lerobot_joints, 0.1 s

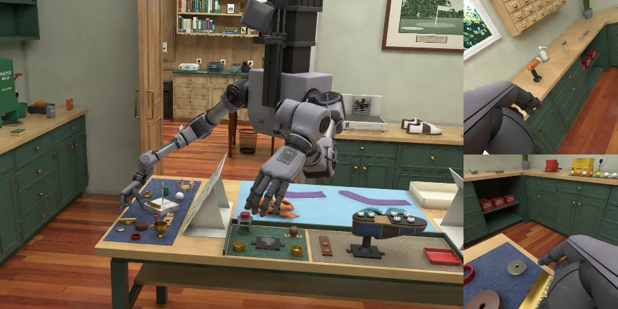R joints -16 53 72 105 -31 -13, 375 -561 58, 18 53 -83, 92 -40 -6, 69, tips 15 -13 123, 25 100 126, 5 43 74, -11 40 66, -27 38 59. L joints 63 28 68 28 -94 4, 675 480 497, 7 -18 -98, -99 -17 -4, 96, tips 15 12 123, 26 -105 124, 5 -106 125, -16 -106 122, -40 -102 103. Torso joints 589. Base. Camera 1479 1157 906, -68 -68 -27, -71 70 3
{"right_j1.pos": -15.7, "right_j2.pos": 53.5, "right_j3.pos": 72.4, "right_j4.pos": 105.0, "right_j5.pos": -30.9, "right_j6.pos": -12.8, "right_grip.pos": 72, "right_thumb_x.pos": 14.8, "right_thumb_y.pos": -12.6, "right_thumb_z.pos": 122.8, "right_index_x.pos": 25.4, "right_index_y.pos": 100.3, "right_index_z.pos": 126.0, "right_middle_x.pos": 5.0, "right_middle_y.pos": 43.5, "right_middle_z.pos": 73.9, "right_ring_x.pos": -11.3, "right_ring_y.pos": 39.8, "right_ring_z.pos": 66.1, "right_little_x.pos": -27.0, "right_little_y.pos": 37.5, "right_little_z.pos": 59.2, "left_j1.pos": 63.5, "left_j2.pos": 27.8, "left_j3.pos": 68.0, "left_j4.pos": 27.8, "left_j5.pos": -93.7, "left_j6.pos": 4.0, "left_grip.pos": 100, "left_thumb_x.pos": 15.0, "left_thumb_y.pos": 12.0, "left_thumb_z.pos": 123.1, "left_index_x.pos": 25.9, "left_index_y.pos": -105.4, "left_index_z.pos": 124.4, "left_middle_x.pos": 5.0, "left_middle_y.pos": -106.2, "left_middle_z.pos": 125.3, "left_ring_x.pos": -16.1, "left_ring_y.pos": -106.3, "left_ring_z.pos": 121.7, "left_little_x.pos": -39.7, "left_little_y.pos": -102.0, "left_little_z.pos": 103.2, "t1.pos": 589.4, "forward.pos": 0.0, "left.pos": 0.0, "turn_left.pos": 0.0}

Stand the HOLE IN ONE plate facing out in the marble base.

{"right_j1.pos": -17.9, "right_j2.pos": 52.4, "right_j3.pos": 72.7, "right_j4.pos": 108.1, "right_j5.pos": -21.8, "right_j6.pos": -3.2, "right_grip.pos": 72, "right_thumb_x.pos": 14.8, "right_thumb_y.pos": -12.7, "right_thumb_z.pos": 123.2, "right_index_x.pos": 25.6, "right_index_y.pos": 103.8, "right_index_z.pos": 124.9, "right_middle_x.pos": 5.0, "right_middle_y.pos": 43.5, "right_middle_z.pos": 74.0, "right_ring_x.pos": -11.3, "right_ring_y.pos": 39.8, "right_ring_z.pos": 66.2, "right_little_x.pos": -27.1, "right_little_y.pos": 37.5, "right_little_z.pos": 59.1, "left_j1.pos": 63.5, "left_j2.pos": 27.8, "left_j3.pos": 67.9, "left_j4.pos": 27.7, "left_j5.pos": -93.6, "left_j6.pos": 3.9, "left_grip.pos": 100, "left_thumb_x.pos": 15.0, "left_thumb_y.pos": 12.0, "left_thumb_z.pos": 123.1, "left_index_x.pos": 25.9, "left_index_y.pos": -105.4, "left_index_z.pos": 124.4, "left_middle_x.pos": 5.0, "left_middle_y.pos": -106.2, "left_middle_z.pos": 125.3, "left_ring_x.pos": -16.1, "left_ring_y.pos": -106.3, "left_ring_z.pos": 121.7, "left_little_x.pos": -39.7, "left_little_y.pos": -102.0, "left_little_z.pos": 103.2, "t1.pos": 589.4, "forward.pos": 0.1, "left.pos": 0.0, "turn_left.pos": 0.0}
